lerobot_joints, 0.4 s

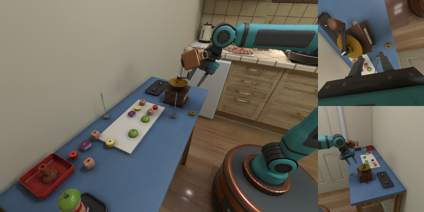R joints -4 -11 103 1 69 -70, 613 42 165, 33 4 -94, -91 28 -31, 46. Camera 572 711 475, 25 -77 -59, -94 -33 3
{"j1.pos": -4.0, "j2.pos": -11.3, "j3.pos": 103.3, "j4.pos": 0.9, "j5.pos": 68.5, "j6.pos": -70.3, "grip.pos": 42}

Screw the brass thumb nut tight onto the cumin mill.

{"j1.pos": -10.1, "j2.pos": -6.0, "j3.pos": 105.7, "j4.pos": 0.1, "j5.pos": 78.3, "j6.pos": -100.7, "grip.pos": 42}
